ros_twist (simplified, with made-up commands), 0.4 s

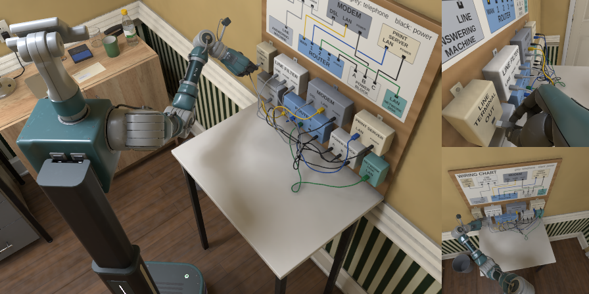R 610 -434 260, 45 -53 -72, -76 -65 0, 0, tips 15 35 124, 16 56 126, 6 45 63, -10 43 56, -22 42 51. Base. Camera -626 -485 1248, 64 11 -76, 8 -99 -8

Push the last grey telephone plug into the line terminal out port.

twist: {linear: {x: 0.000, y: -0.003, z: 0.004}, angular: {x: 0.05, y: 0.08, z: -0.13}}
gripper: {position: 0.000}
thumb: {thumb_x: 0.000, thumb_y: 0.000, thumb_z: 0.000}
index: {index_x: 0.000, index_y: 0.000, index_z: 0.000}
middle: {middle_x: 0.000, middle_y: 0.000, middle_z: 0.000}
ring: {ring_x: 0.000, ring_y: 0.000, ring_z: 0.000}
little: {little_x: 0.000, little_y: 0.000, little_z: 0.000}
cmd_vel: {linear: {x: 0.000, y: 0.000}, angular: {z: 0.000}}
